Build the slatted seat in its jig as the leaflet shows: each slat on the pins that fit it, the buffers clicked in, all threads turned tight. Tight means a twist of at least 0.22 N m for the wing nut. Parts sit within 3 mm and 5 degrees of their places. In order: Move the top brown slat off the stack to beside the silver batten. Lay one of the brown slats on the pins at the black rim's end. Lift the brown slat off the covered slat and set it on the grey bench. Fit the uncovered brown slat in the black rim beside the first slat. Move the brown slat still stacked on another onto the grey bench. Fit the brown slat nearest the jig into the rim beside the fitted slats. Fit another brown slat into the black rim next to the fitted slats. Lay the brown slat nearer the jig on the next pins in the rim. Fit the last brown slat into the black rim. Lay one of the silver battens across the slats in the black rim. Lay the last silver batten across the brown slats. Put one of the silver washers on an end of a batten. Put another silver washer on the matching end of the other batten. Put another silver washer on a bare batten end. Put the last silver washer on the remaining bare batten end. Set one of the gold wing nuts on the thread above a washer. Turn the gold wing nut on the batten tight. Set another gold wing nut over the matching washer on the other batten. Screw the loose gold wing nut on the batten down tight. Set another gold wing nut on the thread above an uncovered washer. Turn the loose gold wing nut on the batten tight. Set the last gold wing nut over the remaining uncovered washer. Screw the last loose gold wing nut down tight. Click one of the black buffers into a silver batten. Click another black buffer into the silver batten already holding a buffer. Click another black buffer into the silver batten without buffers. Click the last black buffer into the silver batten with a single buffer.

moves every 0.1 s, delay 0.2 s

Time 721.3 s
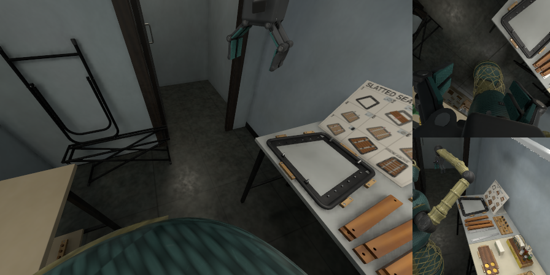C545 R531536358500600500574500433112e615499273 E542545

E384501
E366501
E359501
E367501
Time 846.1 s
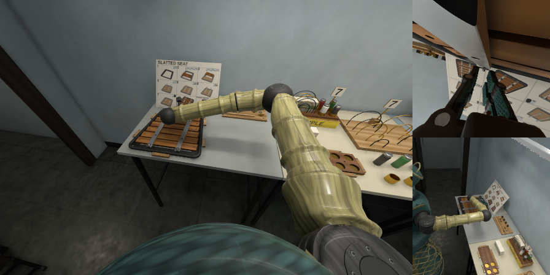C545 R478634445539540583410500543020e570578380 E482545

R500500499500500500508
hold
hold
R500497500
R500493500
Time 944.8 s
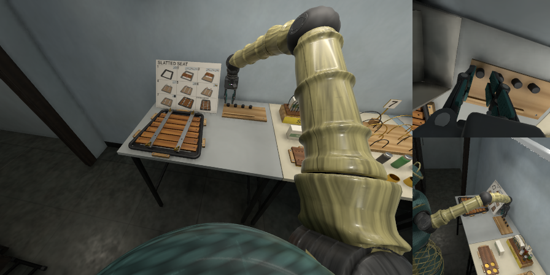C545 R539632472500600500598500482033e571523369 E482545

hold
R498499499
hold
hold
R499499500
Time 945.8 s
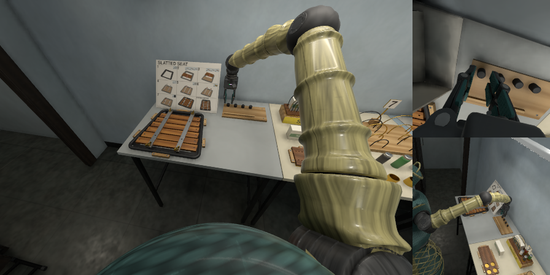C545 R538632473500600500598500482033e570522369 E482545

R499514500
R500506499
R500501499
hold
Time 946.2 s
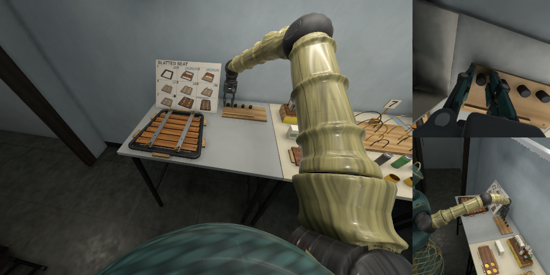C545 R538640472500600500598500482033e569526370 E482545

R499500500500500500467
hold
hold
hold
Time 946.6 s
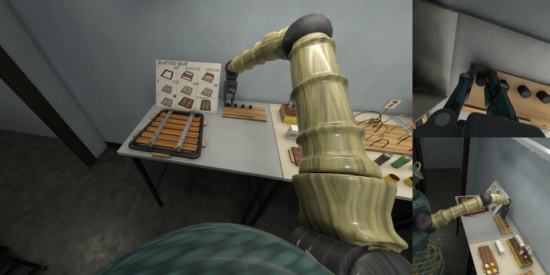C545 R538640473500600500598500482020e569526370 E482545

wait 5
R501499499
hold
R500499500
hold
hold
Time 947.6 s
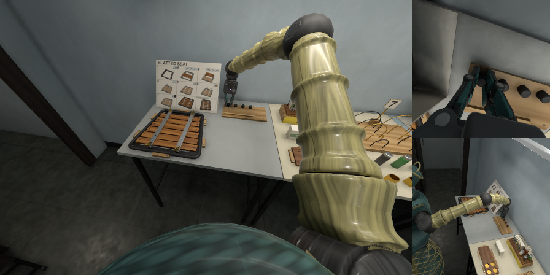C545 R538640472500600500598500482018e570526370 E482545

R500496499
R500491499
R499482500
R499474499
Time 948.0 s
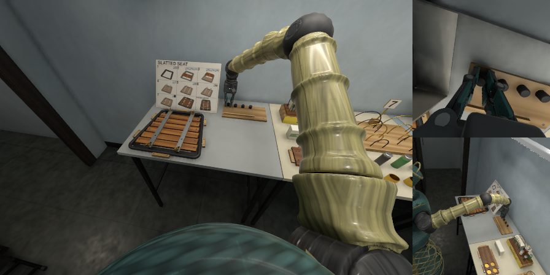C545 R538639472500600500598500482018e569526370 E482545

R495467491e504479490
R488464480e505470484
R479472466e502464480
R471488453e497464479
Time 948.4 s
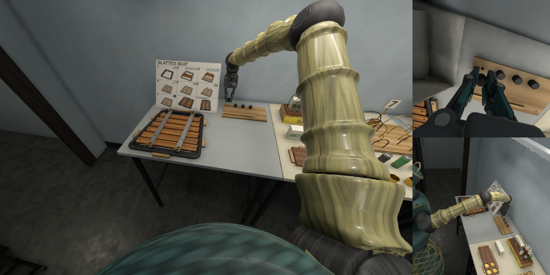C545 R537627470500600501598500482018e570520367 E482545

R464498448e491467481
R459500450e486471483
R455499454e480476486
R451500458e475481489
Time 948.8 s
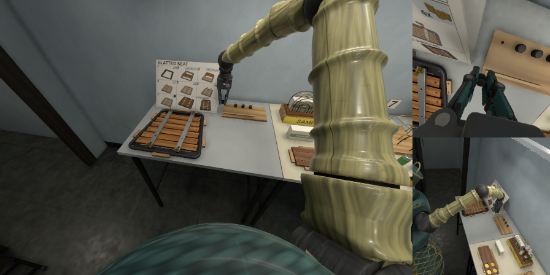C545 R524622450500600501598500482018e569504358 E482545

R447500463e470485491
R444500467e466489493
R443500470e464491493
R443500471e463493493
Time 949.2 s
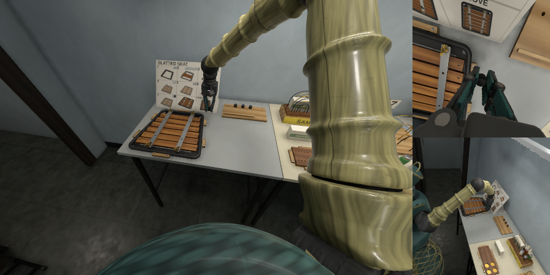C545 R502622433501600501598500482018e558494352 E482545

R443500471e463495493
R443499471e462496492
R443499471e461497492
R443500471e461499491
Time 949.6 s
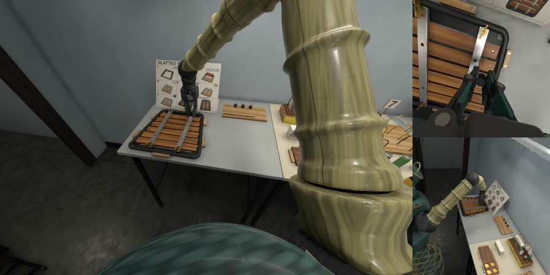C545 R477622420501600501598499482018e542491349 E482545

R443501472e461500491
R443501472e461502490
R447504474e464504491
R453509476e467508493
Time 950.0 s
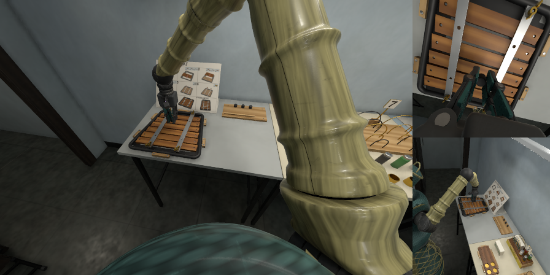C545 R452623408501600500598499482018e524490345 E482545

R464511482e473508496
R475511487e480508498
R486507493
R495503497
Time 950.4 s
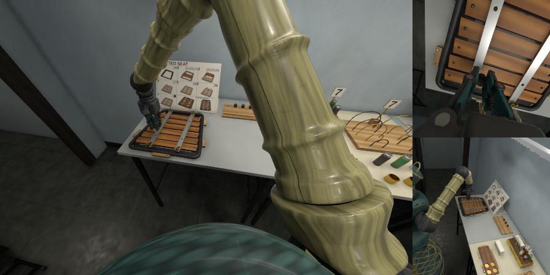C545 R434627398501600500598499482018e509493341 E482545

hold
R501500500
hold
hold
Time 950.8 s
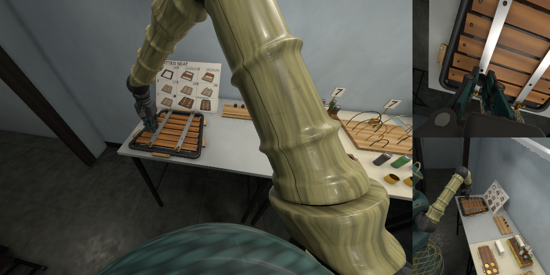C545 R431628397500600500598500482018e506494341 E482545

hold
R501500500
hold
R500500500
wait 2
R500510500
R500519500
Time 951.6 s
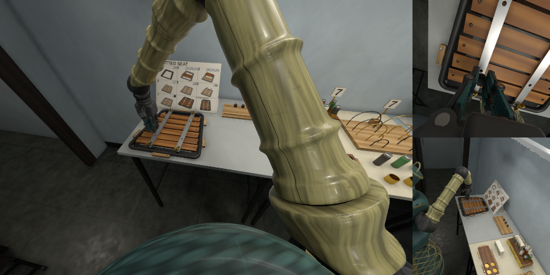C545 R431628397500600500598500482018e506494341 E482545

R499519500
R499513500
R500508499
R501506500
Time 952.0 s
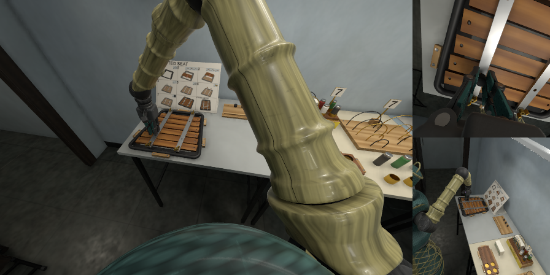C545 R431634397500600500598500482018e504497343 E482545

R501505500
R500505500
R500507500
R500509500
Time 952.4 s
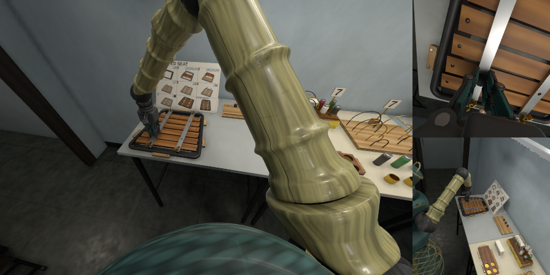C545 R431637397500600500598500482018e503498344 E482545

R500512500
R500514500
R500514500
hold
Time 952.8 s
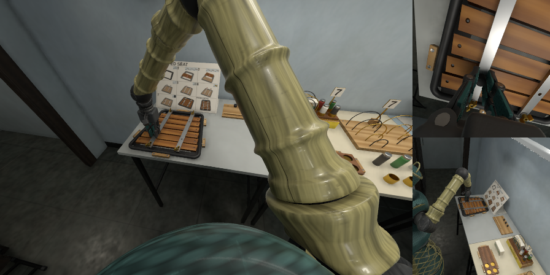C545 R431638398500600501598500482018e502499344 E482545

hold
R500509500
R500505500
R500502500
R500499500
R500498500
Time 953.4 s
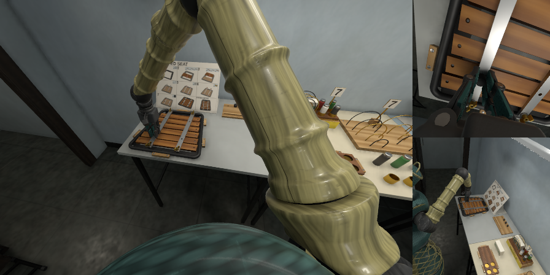C545 R431637397500600500598500482018e502499344 E482545

Re503500502
R500497500
hold
hold
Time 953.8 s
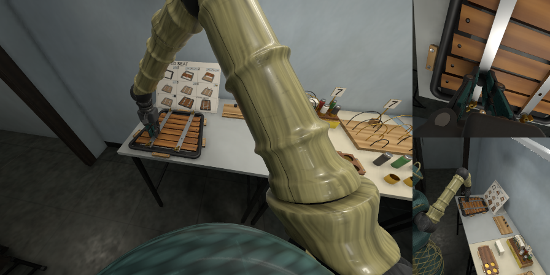C545 R431637397500600500598500482018e503498344 E482545

R500499499
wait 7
R500500500500500500516
hold
hold
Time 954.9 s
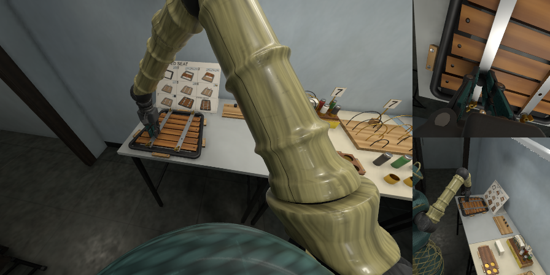C545 R431637397500600500598500482018e503499344 E482545

hold
R500498500
R500493500
R501487500
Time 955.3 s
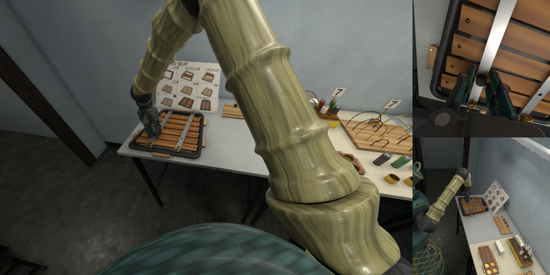C545 R431637397500600500598500482034e503499344 E482545

R505479502
R514475506
R531482515
R547492524e536494510
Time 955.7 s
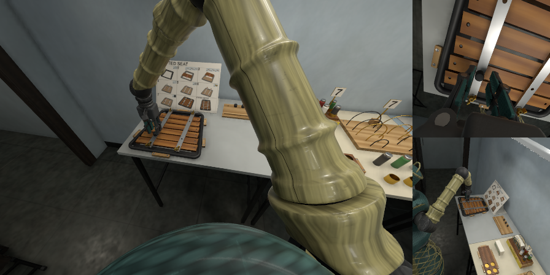C545 R433630398500600501598500482034e505495342 E482545

R555498528e541498514
R556499528e540499513
R556499527e539500511
R555500527e538501511
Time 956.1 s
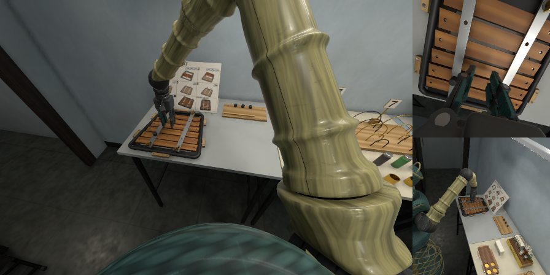C545 R453627408500600500598500482034e520492345 E482545

R556500528e538503510
R556500528e537504509
R556500527e537506508
R556499528e536506507
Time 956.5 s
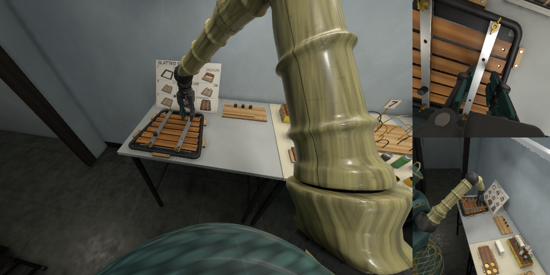C545 R478627421500600500598500482034e537492350 E482545

R555499528e536508507
R555500529e535510507
R554500530e533512507
R553500533e530514508
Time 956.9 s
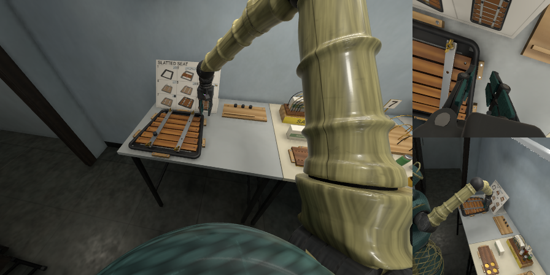C545 R502626433500600500598500482034e554495353 E482545

R551500535e527517509
R549500537e525520510
R548500539e521523512
R545502540e517526513
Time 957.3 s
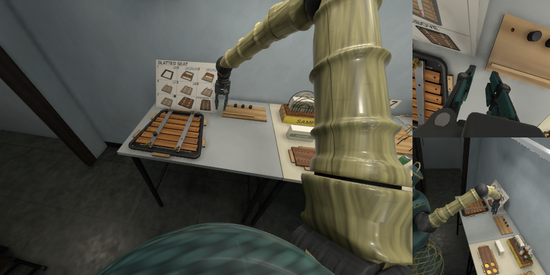C545 R526626448500600500598500482034e569502357 E482545

R539507537e513528514
R533511531e509527514
R524512523e505522511
R516510515e502517509
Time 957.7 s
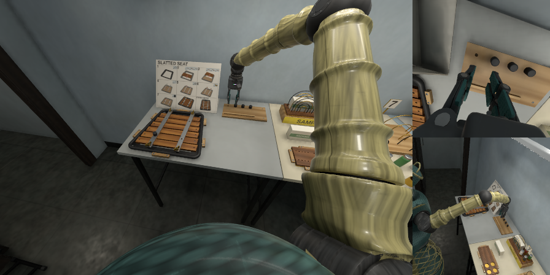C545 R544629464500600500598500482034e577513362 E482545

R506505507e500508504
R501500502e499502502
Re499499500
hold
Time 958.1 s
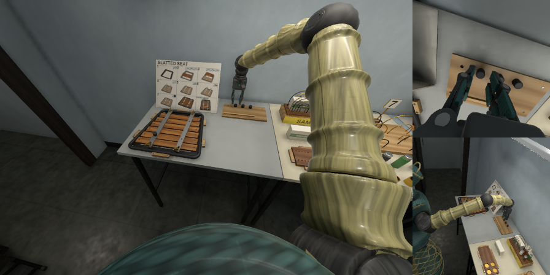C545 R551632470500600500598500482034e579521366 E482545

hold
hold
R498499499
hold
hold
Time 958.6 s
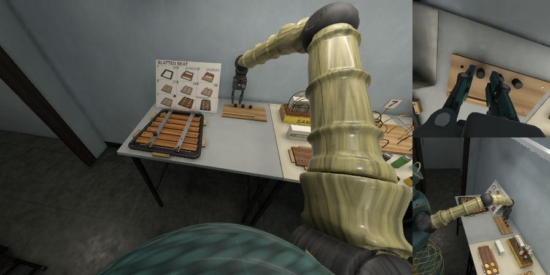C545 R551632470500600500598500482034e579520366 E482545

hold
R499510500
R499519500
R499520500
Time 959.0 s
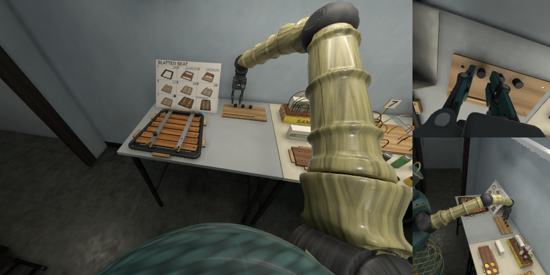C545 R550632470500600500598500482034e579520366 E482545

R500513500
R500504499
hold
hold
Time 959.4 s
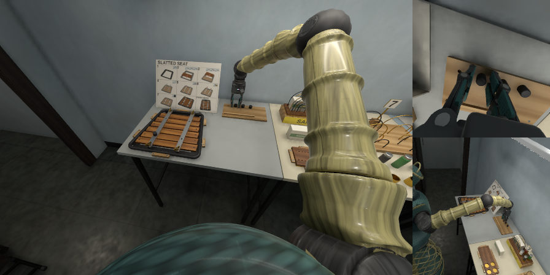C545 R550639470500600500598500482034e577524368 E482545

R500500500500500500466
hold
hold
R499499499
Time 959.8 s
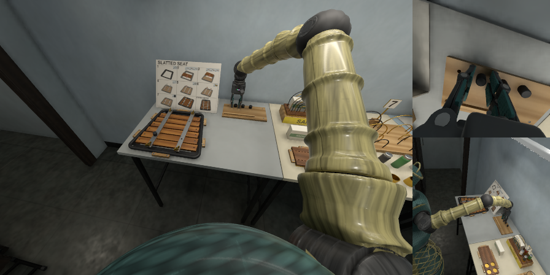C545 R550640470500600500598500482033e578524368 E482545

hold
hold
R500495500
R499488500
R499478499
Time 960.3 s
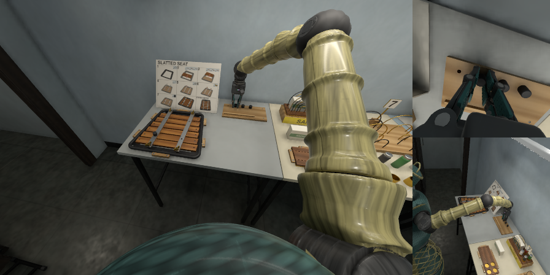C545 R550640470500600500598500482018e578524368 E482545

R498471497e503486493
R489466490e501478489
R478467480e497471485
R465478468e491468484
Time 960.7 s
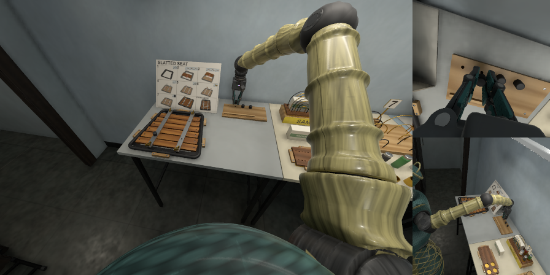C545 R550631470500600501598500482018e578520366 E482545

R456492459499500499500e486471485
R451499458e481474488
R448500462e477478490
R444499468e471484493
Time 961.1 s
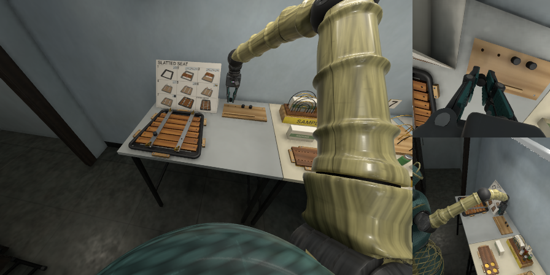C545 R536622457501600501598500482018e575506359 E482545

R441500474e466489496
R438500481e462495499
R436500487e460499501
R436500491e459503502
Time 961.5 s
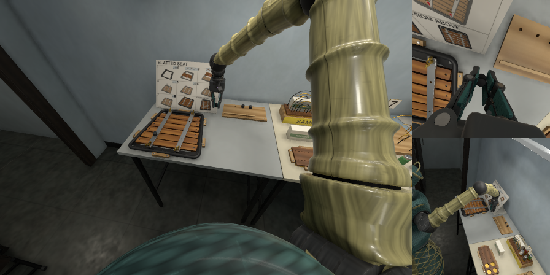C545 R512622443501600500598499482018e562499356 E482545

R436499493e458505502
R436500493e458508502
R436500494e457509501
R436500494e457511500
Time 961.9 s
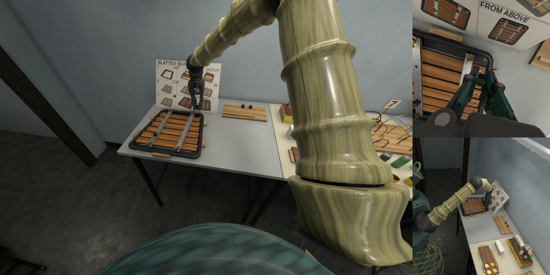C545 R484622438501600500598499482018e543499356 E482545

R437501494e458514500
R442506494e461516500
R450511495e465518501
R463512496
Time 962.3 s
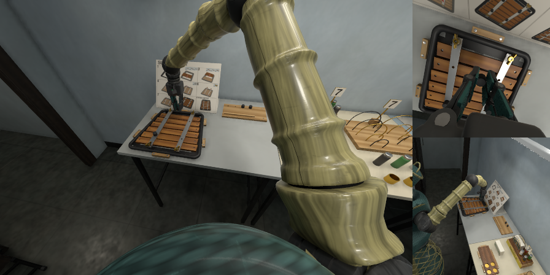C545 R456623436501600500598499482018e524505357 E482545

R475511498
R488506499
hold
R501499500
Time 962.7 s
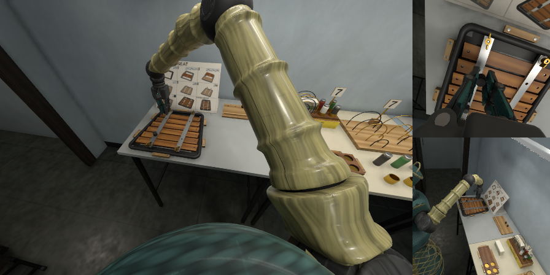C545 R439628434501600500598499482018e511512357 E482545

hold
hold
hold
R501500500
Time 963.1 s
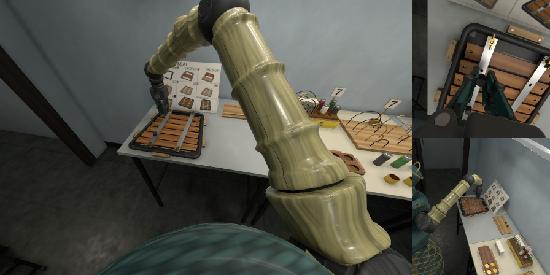C545 R438628434501600500598500482018e510512357 E482545

hold
hold
hold
R500510500
R500519500
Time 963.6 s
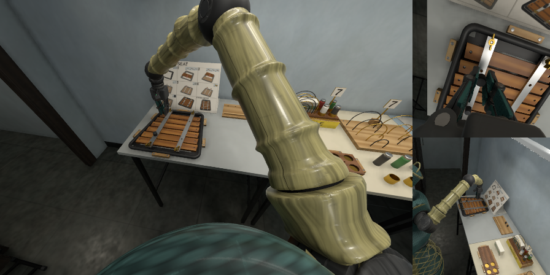C545 R438628434501600500598499482018e511512357 E482545

R500519500
R500513500
R500507499
R500505499
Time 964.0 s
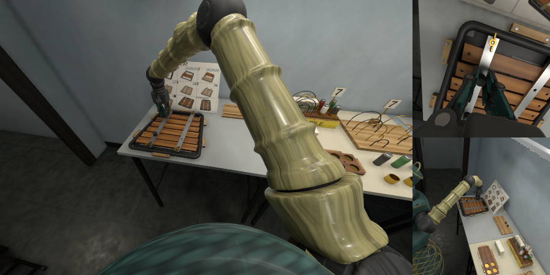C545 R439634434501600500598499482018e510515358 E482545

R500506500
R500506500
R500506500
R500508500
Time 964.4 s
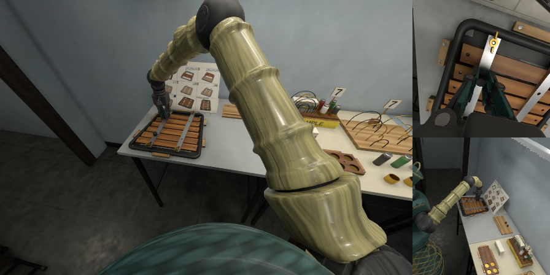C545 R439637434501600500598499482018e509517359 E482545

R500511500500500500500
R500513500
R500514500
hold
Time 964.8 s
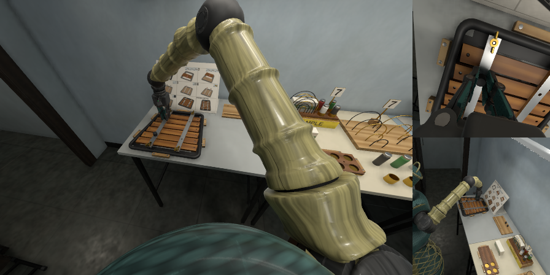C545 R438638435500600500598500482018e509517360 E482545

hold
R500509500
R500505500
R500502500
R500499500
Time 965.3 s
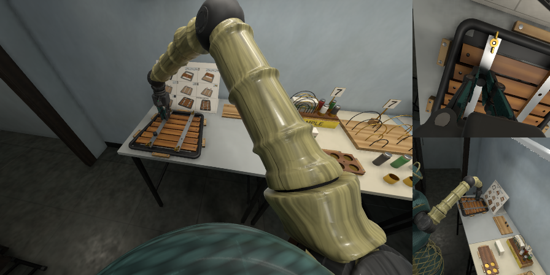C545 R438637434500600500598500482018e509517360 E482545

R500498500
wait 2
R500497500500500500516
hold
R500498499
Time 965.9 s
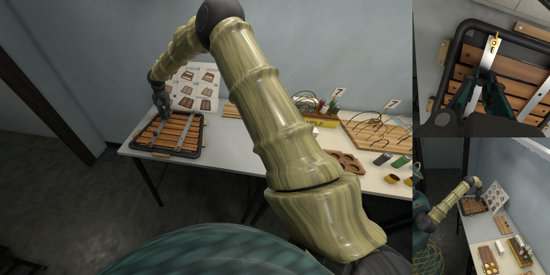C545 R439637434500600500598500482018e509517359 E482545

hold
R500498500e502500501
R500493500e503498500
R503485500e506492497
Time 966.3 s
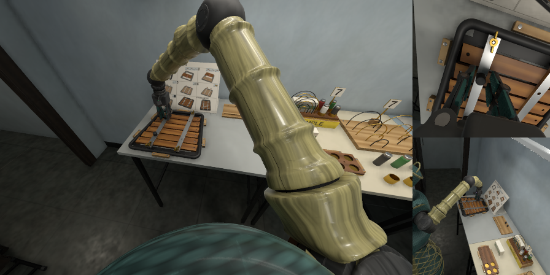C545 R439637434500600500598500482034e509516359 E482545

R509476500e511485495
R525476502e521480496
R546486504e533480499
R560495506e541483502
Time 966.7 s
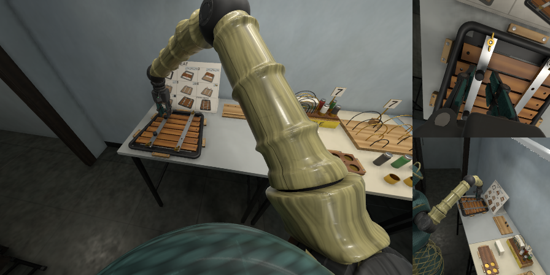C545 R440630434500600500598500482034e512512358 E482545

R564499506e544486502
R564499506e544488501
R563499505e543489500
R563500506e543491499
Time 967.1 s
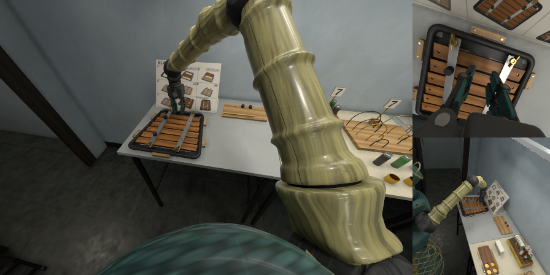C545 R464627436500600500598500482034e529505358 E482545

R564500506e543493499
R564500507e542495498
R563499508e541497497
R562500512e540502498
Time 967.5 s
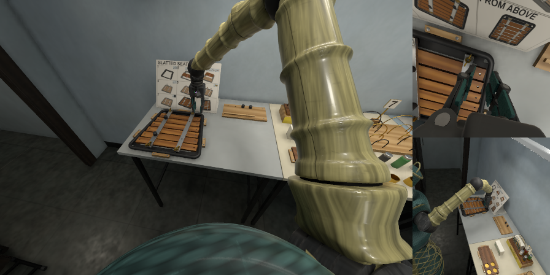C545 R492627439500600500598500482034e548501357 E482545

R561500516e538506500
R560500522e536510502
R558499526e532513504
R557500529e529517506
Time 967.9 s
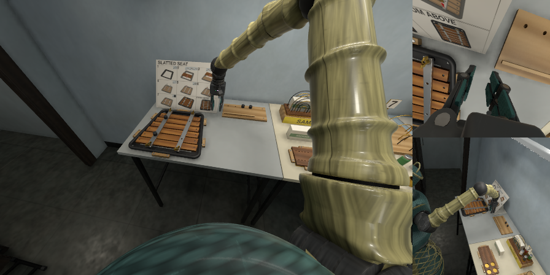C545 R519626444500600500598500482034e567501357 E482545

R555500531e525520507
R551504531e521523508
R546508528e517524509
R537512522e512522509
